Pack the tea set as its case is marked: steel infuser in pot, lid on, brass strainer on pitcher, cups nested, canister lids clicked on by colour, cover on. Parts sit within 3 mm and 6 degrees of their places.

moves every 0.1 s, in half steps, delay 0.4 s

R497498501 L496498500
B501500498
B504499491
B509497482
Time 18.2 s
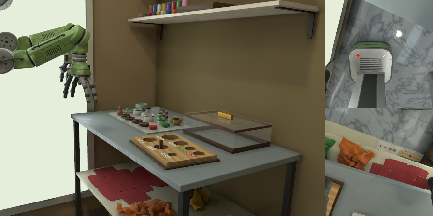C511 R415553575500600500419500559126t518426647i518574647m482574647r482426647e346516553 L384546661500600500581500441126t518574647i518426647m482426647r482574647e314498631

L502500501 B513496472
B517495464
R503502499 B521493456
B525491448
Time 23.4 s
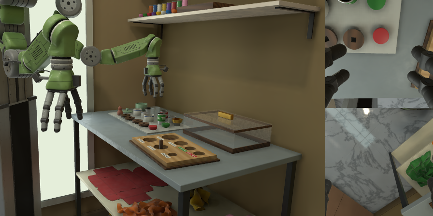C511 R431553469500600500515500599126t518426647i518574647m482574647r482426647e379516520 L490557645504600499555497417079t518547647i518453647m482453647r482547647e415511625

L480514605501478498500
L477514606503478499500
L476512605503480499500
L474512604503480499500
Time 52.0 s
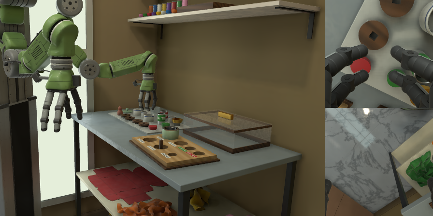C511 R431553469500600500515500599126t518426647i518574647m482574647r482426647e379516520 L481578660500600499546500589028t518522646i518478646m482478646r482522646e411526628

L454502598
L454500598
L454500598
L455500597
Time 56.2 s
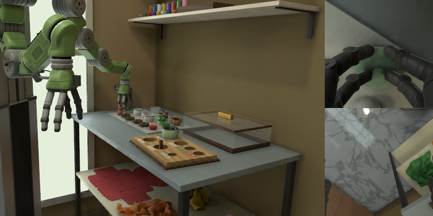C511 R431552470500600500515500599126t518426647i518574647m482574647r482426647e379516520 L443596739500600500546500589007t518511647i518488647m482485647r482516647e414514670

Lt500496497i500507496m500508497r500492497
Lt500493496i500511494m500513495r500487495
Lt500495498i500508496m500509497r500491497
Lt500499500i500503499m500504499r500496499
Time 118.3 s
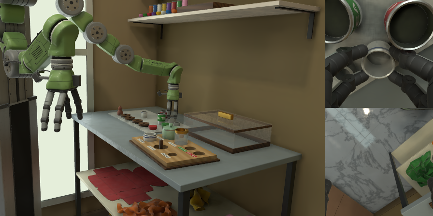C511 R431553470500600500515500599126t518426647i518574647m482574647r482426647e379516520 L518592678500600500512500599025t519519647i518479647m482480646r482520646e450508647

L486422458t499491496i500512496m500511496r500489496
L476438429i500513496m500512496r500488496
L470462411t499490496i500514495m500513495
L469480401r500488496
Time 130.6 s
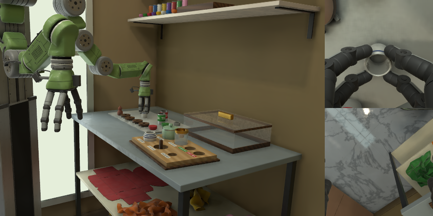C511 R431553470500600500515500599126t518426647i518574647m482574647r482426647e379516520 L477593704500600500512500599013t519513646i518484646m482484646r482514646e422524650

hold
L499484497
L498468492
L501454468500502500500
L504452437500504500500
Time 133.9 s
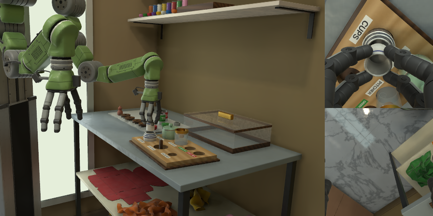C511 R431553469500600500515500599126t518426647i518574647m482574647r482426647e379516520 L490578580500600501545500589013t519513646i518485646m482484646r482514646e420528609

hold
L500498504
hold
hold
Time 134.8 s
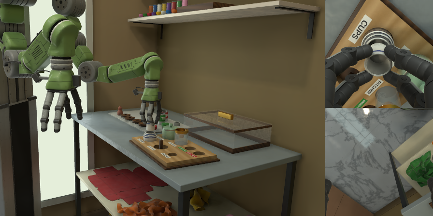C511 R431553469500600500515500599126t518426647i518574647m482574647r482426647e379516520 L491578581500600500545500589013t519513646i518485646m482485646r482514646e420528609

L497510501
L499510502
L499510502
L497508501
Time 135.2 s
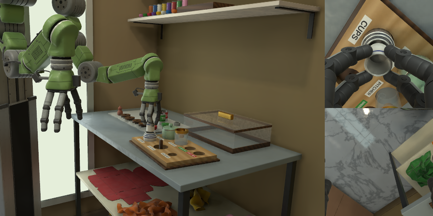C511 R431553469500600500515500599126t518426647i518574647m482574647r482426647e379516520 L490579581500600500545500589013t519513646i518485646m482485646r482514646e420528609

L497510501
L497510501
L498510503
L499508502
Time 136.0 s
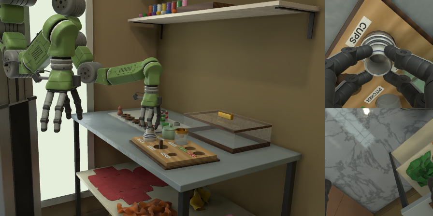C511 R431553469500600500515500599126t518426647i518574647m482574647r482426647e379516520 L490584581500600500545500589013t519513646i518485646m482485646r482514646e419529609

L499506502
hold
hold
Lt499494498i500506498m500507498r500494498
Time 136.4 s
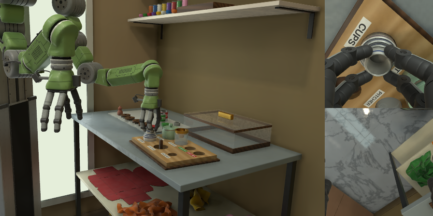C511 R431553469500600500515500599126t518426647i518574647m482574647r482426647e379516520 L490586581500600500545500589013t519513646i518485646m482485646r482514646e419530609

Lt500498499i500502499m500502499r500498499
Lt500501500i500499500m500499500r500501500
Lt500501500i500499500m500499500
Lt500502500i500499500m500498500r500502500
Lt500502500i500498500m500498500r500503500
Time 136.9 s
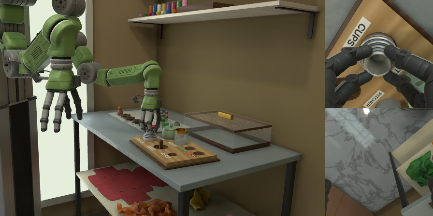C511 R431553469500600500515500599126t518426647i518574647m482574647r482426647e379516520 L490587581500600500545500589014t519513646i518484646m482484646r482514646e419530609

Lt500507500i500494500m500494500r500508500
Lt500508500i500491500m500491500r500510500
Li500491500m500491500
Li500495500m500495500r500503500
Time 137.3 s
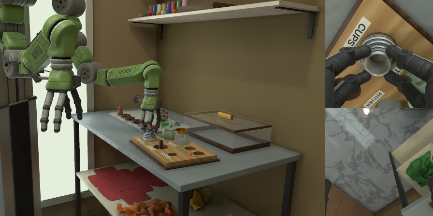C511 R431553469500600500515500599126t518426647i518574647m482574647r482426647e379516520 L490587581500600500545500589018t519516646i518482646m482482646r482516646e419530609

L499496502t499501500i500501500m500501500
L499484502r500499500
L498468508500502500500
L498458534500506500500
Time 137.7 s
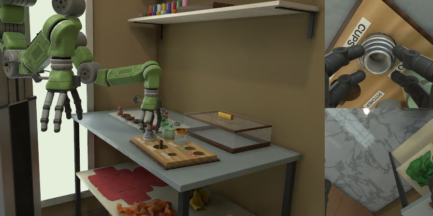C511 R431553469500600500515500599126t518426647i518574647m482574647r482426647e379516520 L490587581500600500545500589035t519524646i518473646m482473646r482525646e419530609

L497458566500510500500t500504500i500496500m500496500r500504500
L497470589500512500500t500505500
L496484603501514503500
L497494608502516501500
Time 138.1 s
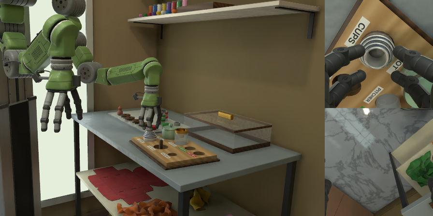C511 R431553469500600500515500599126t518426647i518574647m482574647r482426647e379516520 L490582582500600500546500589033t518524646i518476646m482476646r482524646e419529609

L500498608500518500500
L498500607500516500500
L496500606503516499500
L496500606503516499500
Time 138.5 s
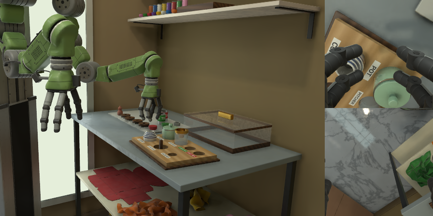C511 R431553469500600500515500599126t518426647i518574647m482574647r482426647e379516520 L489577605500600500556500583041t518529646i518472646m482472646r482528646e415529616

L496500606502516501500
L496500606502516501500
L498500607503518499500
L498500607501518498500
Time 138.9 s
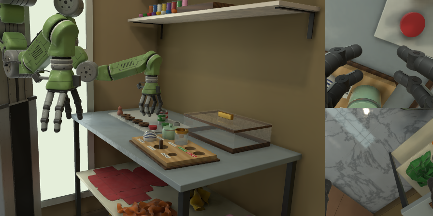C511 R431553469500600500515500599126t518426647i518574647m482574647r482426647e379516520 L489577625500600500564500576042t518529646i518472646m482472646r482528646e413529620

L498500607501516498500
L496498606503516499500
L496498606502516501500
L496498606502516501500
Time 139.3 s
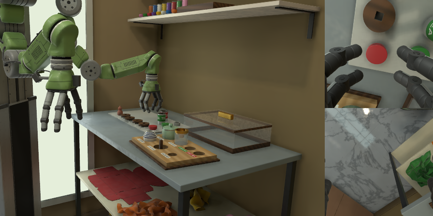C511 R431553469500600500515500599126t518426647i518574647m482574647r482426647e379516520 L488577648500600500574501568042t518529646i518472646m482472646r482528646e415528625

L496500606503516499500
L497498604501516498500
L497498604501516498500
L497498601503516499500
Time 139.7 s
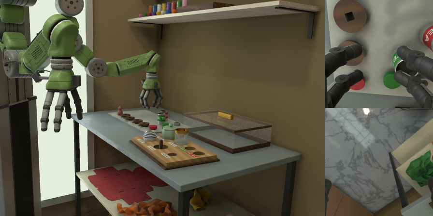C511 R431553469500600500515500599126t518426647i518574647m482574647r482426647e379516520 L487577674499600499582501557042t518529646i518472646m482472646r482528646e421524636

L497500592503514499500
L498500569503508499500
L499500544501504498500
L497498520
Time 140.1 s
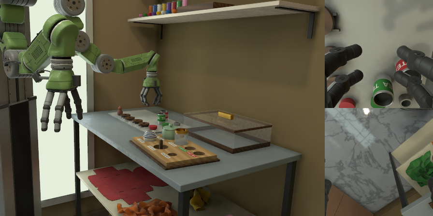C511 R431553470500600500515500599126t518426647i518574647m482574647r482426647e379516520 L486577694500600499588501548042t518529646i518472646m482472646r482528646e425520645

hold
hold
hold
hold
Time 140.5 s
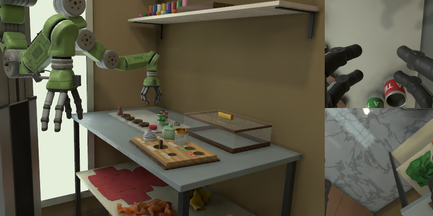C511 R431552470500600500515500599126t518426647i518574647m482574647r482426647e379516520 L486578707500600499591500542042t518529646i518472646m482472646r482528646e430515655

hold
hold
L498500496
hold
hold
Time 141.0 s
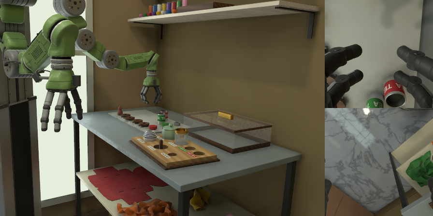C511 R431553470500600500515500599126t518426647i518574647m482574647r482426647e379516520 L486578707500600500590500543042t518529646i518472646m482472646r482528646e429515654

hold
B502497499
B507487498
B514473496
B521461494
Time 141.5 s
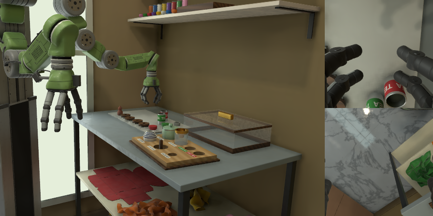C511 R431553470500600500515500599126t518426647i518574647m482574647r482426647e379516520 L486578707500600500590500543042t518529646i518472646m482472646r482528646e429516654

B525453493
L504492486 B526451493
B524455493
L499500506500500500500 B520464494
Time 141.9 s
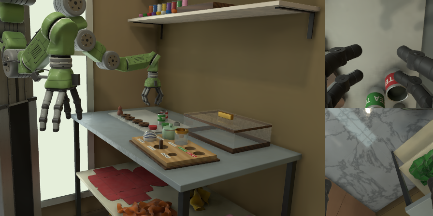C511 R432551463500600499516501599126t518426647i518574647m482574647r482426647e381516514 L489579700501600499591500542042t518529646i518472646m482472646r482528646e432516648

L493504515 B513477496
B505491499
hold
hold
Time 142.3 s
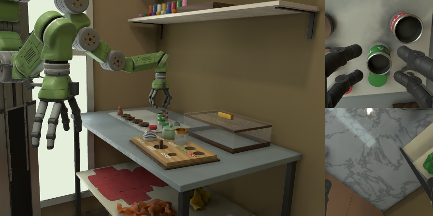C511 R439554436500600501518499598126t518426647i518574647m482574647r482426647e387516492 L501577671500600501592500540042t518529646i518472646m482472646r482528646e441516625

hold
hold
hold
hold
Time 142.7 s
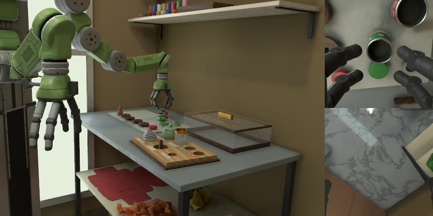C511 R438552434500600500519500598126t518426647i518574647m482574647r482426647e389516486 L501578670500600500592500540042t518529646i518472646m482472646r482528646e444516618

hold
hold
hold
L498512503
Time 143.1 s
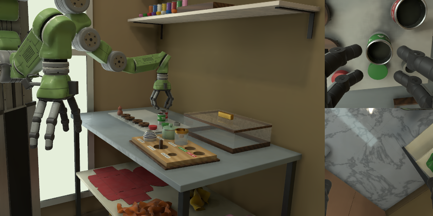C511 R439553433500600500519500598126t518426647i518574647m482574647r482426647e389516486 L502578668500600500592500539042t518529646i518472646m482472646r482528646e444516618

L499524502
L497534501
L498538499
L497534501
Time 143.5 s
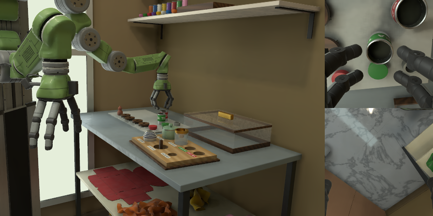C511 R439552434500600500519500598126t518426647i518574647m482574647r482426647e389516486 L502578669500600500592500539042t518529646i518472646m482472646r482528646e444516618

L497522501
L497510501
hold
hold
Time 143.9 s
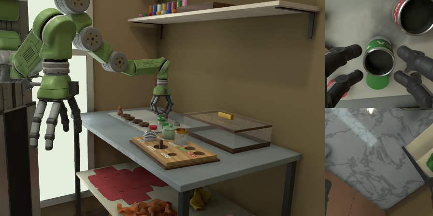C511 R439553433500600500519500598126t518426647i518574647m482574647r482426647e389516486 L502587669500600500592500539042t518529646i518472646m482472646r482528646e444516619

L498498496t500498500i500502500m500502500r500498500
Lt500496500i500504500m500504500r500496500
Lt500496500r500496500
Lt500496500i500504500m500504500r500496500
Lt500496500i500504500m500504500r500496500
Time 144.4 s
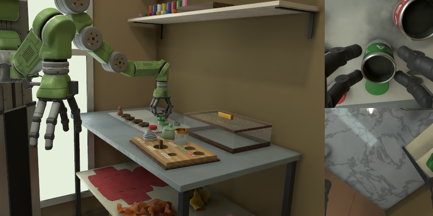C511 R439552434500600500519500598126t518426647i518574647m482574647r482426647e389516486 L502589670500600500592500539042t518529646i518472646m482472646r482528646e444517619

Lt500496500i500504500m500504500r500496500
Lt500496500i500504500m500499500r500501500
Lt500496500i500504500r500501500
Lt500499499i500502499m500503499r500496499
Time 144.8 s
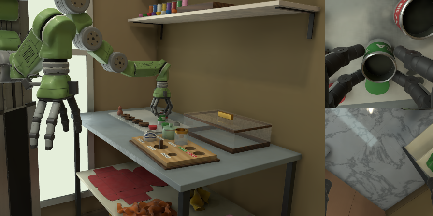C511 R439553433500600500519500598126t518426647i518574647m482574647r482426647e389516486 L502589669500600500592500539032t518524646i518476646m482476646r482524646e444517619

Lt500496499i500507498m500510498r500490498
Lt500493497i500511496m500514496r500487496
Lt500493498i500510497m500512497r500489497
Lr500489497
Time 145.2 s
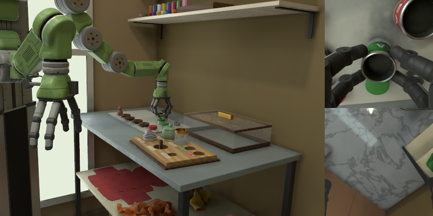C511 R439552433500600500519500598126t518426647i518574647m482574647r482426647e389516486 L502589669500600500592500539025t518520646i518479646m482476646r482524646e444517619

hold
hold
L498482499r500488496
L499464494
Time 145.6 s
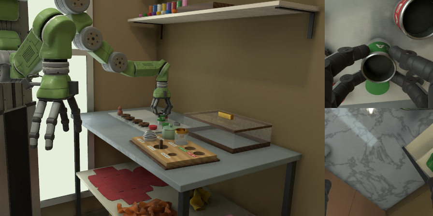C511 R439552433500600500519500598126t518426647i518574647m482574647r482426647e389516486 L502589669500600500592500539022t518519646i518481646m482478646r482522646e444517619

L504442479
L508432456
L515438429i500509497m500513496
L519454408t500493497i500511496m500514495r500486495
L522468399t500492497i500513496m500516495r500484495
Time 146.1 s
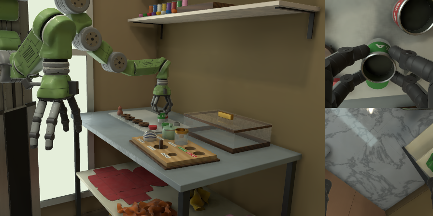C511 R439552434500600500519500598126t518426647i518574647m482574647r482426647e389516486 L502582668500600500592500539022t518519646i518481646m482478646r482522646e444517617

L523478397t500491497
L523482397497500501500
L523484397t500492497
L522484399
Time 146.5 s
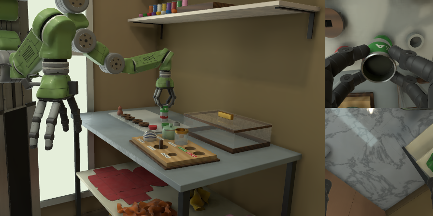C511 R439553433500600500519500598126t518426647i518574647m482574647r482426647e389516486 L507572650500600501592499539021t518518645i518482645m482478646r482522646e442518608

L523484397
L523484397
L523484397
L522484399498500499500
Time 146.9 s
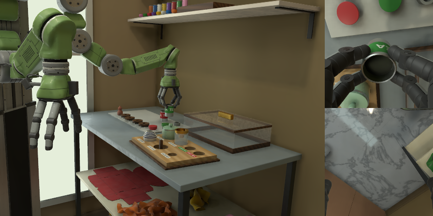C511 R439553433500600500519500598126t518426647i518574647m482574647r482426647e389516486 L512569631500600500592500540020t519518645i518482646m482478646r482522646e442519602

L522484399
L522484399
L522484399m500516494r500483494
L524484400
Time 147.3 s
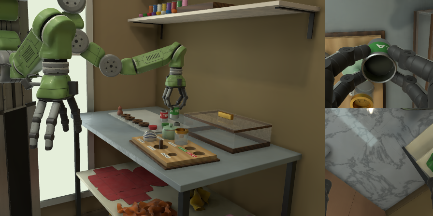C511 R439553433500600500519500598126t518426647i518574647m482574647r482426647e389516486 L518566609500600500592500539020t519518645i518482646m482479646r482522646e444519594

L522486399
L522494399
L522504399
L521524408497500498500
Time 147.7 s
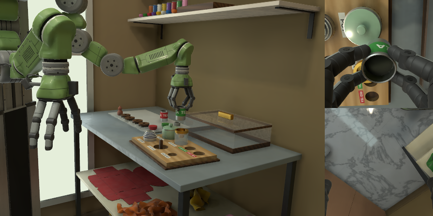C511 R439553433500600500519500598126t518426647i518574647m482574647r482426647e389516486 L524563587500600500592500540020t519518645i518482646m482479646r482522646e448518586

L519546420
L511568448
L504580479
L499570497
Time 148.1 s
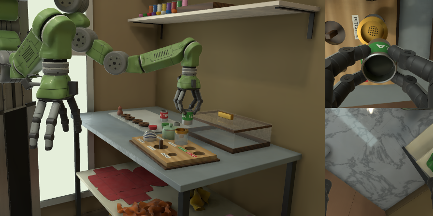C511 R439553433500600500519500598126t518426647i518574647m482574647r482426647e389516486 L530563565500600500592500539020t519518645i518482646m482479646r482522646e454515578

L498546503
L497522505
L498506503
hold
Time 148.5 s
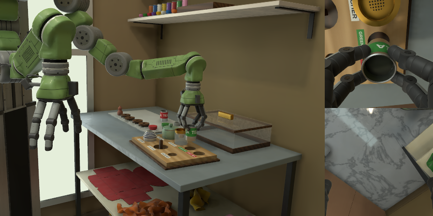C511 R439553433500600500519500598126t518426647i518574647m482574647r482426647e389516486 L532578555500600499592500540020t519518645i518482646m482479646r482522646e457516573

hold
hold
Lt499493498i501512496m501516495r501483494
L500498504i501512496m501516495r501483494
Li501512496m501516495r501483494
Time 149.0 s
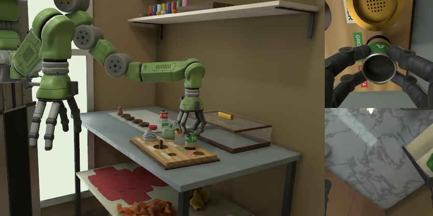C511 R439553433500600500519500598126t518426647i518574647m482574647r482426647e389516486 L532582555501600499592500540020t519518645i518482646m482479646r482522646e456517573

Li501511496m501516495r501483494
Li501511496m501516495r501483494
L497498501i501511496m501516495r501483494
Li502511496m501516495r501483494
L497502501i502511496m502516494r502483494
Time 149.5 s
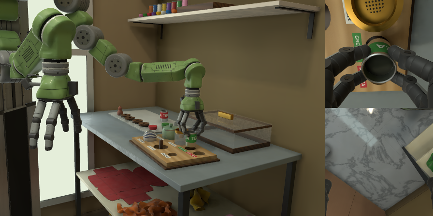C511 R439553433500600500519500598126t518426647i518574647m482574647r482426647e389516486 L532582555501600499592500540020t519518646i518482646m482479646r482522646e456517573

L496506500i502511496m502516494r502483494
L496508500i502511496m502516494r502483494
L497508501i502511496m502516495r502483494
L497508501i502511496m502516495r502483494
L499508502i502511496m502516495r502483494
L499508502i502511496m502516495r502483494
L499508502i502511496m502516494r502483494
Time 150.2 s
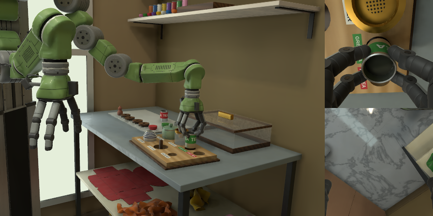C511 R439553433500600500519500598126t518426647i518574647m482574647r482426647e389516486 L532583555501600499592500539020t519518646i518483646m482479646r482522646e456518573

L497508501i502511496m502516494r502483494
L497508501i502511496m502516494r502483494
L497508501i502511496m502516495r502483494
L499506502i502511496m502516495r502483494
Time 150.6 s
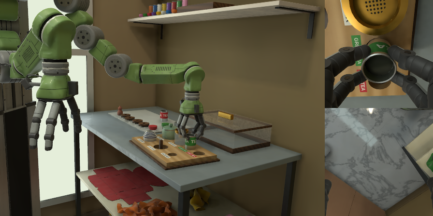C511 R439553433500600500519500598126t518426647i518574647m482574647r482426647e389516486 L532586555501600499592500540020t519518646i518482646m482479646r482522646e456518573

L499504502i502511496m502516495r502483494
Li502511496m502516494r502483494
Li502511496m502516494r502483494
Li502511496m502516494r502483494
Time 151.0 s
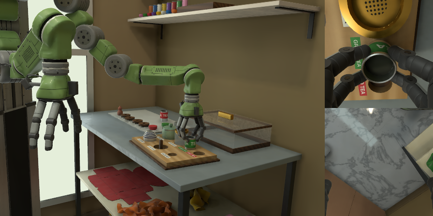C511 R439553433500600500519500598126t518426647i518574647m482574647r482426647e389516486 L532588555501600498592500540020t519518646i518483646m482479646r482522646e456518573

Lt499495498i502509497m502512496r502487496
Lt500498499i501503499m501504499r501495499
Lt500501500i500499500m500499500r500501500
Lt500501500i500499500m500499500r500501500
Lt500502500i500498500m500499500r500501500
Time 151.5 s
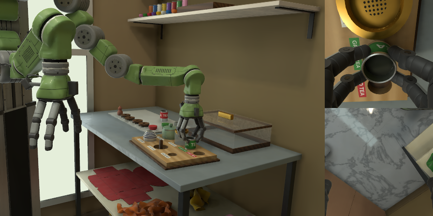C511 R439553433500600500519500598126t518426647i518574647m482574647r482426647e389516486 L532589555501600499592500540020t519518646i518482646m482479646r482522646e456518573

Lt500502500i500498500m500498500r500502500
Lt500507500i500493500m500495500r500505500
Lt500507501i500491501m500493500r500506500
Lm500495500r500504500
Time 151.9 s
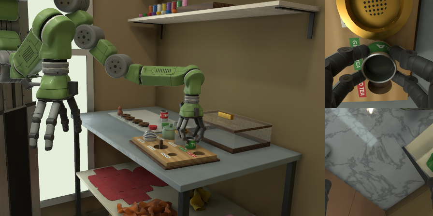C511 R439553433500600500519500598126t518426647i518574647m482574647r482426647e389516486 L532589555501600499592500540023t519520646i518481646m482477646r482524647e456518573

Lt500503500i500496500m500499500r500501500
L497496501i500499500
L497484501
L497468505
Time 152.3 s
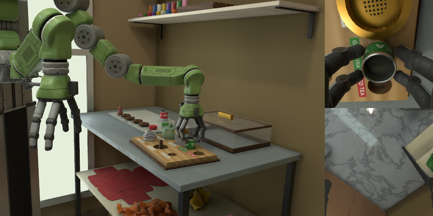C511 R439553433500600500519500598126t518426647i518574647m482574647r482426647e389516486 L532589555501600499592500540039t519527647i518472647m482470646r482529647e456518573

L495448527
L489440552
L483450577
L481470596502502501500
